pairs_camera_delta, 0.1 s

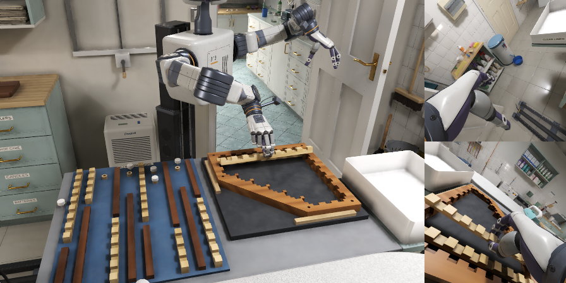R 190 40 1236, 10 98 19, 21 17 -96, 13, tips 16 34 124, 24 62 125, 7 61 125, -10 42 56, -22 42 51. L 463 -327 1488, 0 88 47, -95 -15 27, 96, tips 15 12 123, 21 -106 124, 4 -106 125, -13 -107 122, -28 -104 102. Base. Camera 700, 1 -88 -48

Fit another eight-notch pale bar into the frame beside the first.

R: position x=-1 y=+4 z=+2 rotation rx=-0.8 ry=-0.3 rz=+0.0 grip=-13 thumb thumb_x=+2 thumb_y=+17 thumb_z=-6 index index_x=-2 index_y=-9 index_z=-3 middle middle_x=-1 middle_y=-9 middle_z=-3 ring ring_x=+0 ring_y=+1 ring_z=-1 little little_x=+1 little_y=+0 little_z=+0 | L: position x=+0 y=+0 z=+0 | base forward=+0 left=+0 turn_left=+0.0
